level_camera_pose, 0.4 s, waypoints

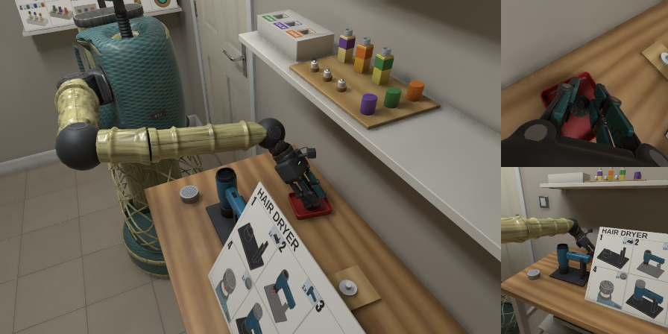R 156 739 744, 54 78 -33, -51 0 -86, 28. Camera 1643, -2 64 77, 100 4 0
R539685436554578467449500414028

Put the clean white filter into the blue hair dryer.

R540681433554578467449500414028
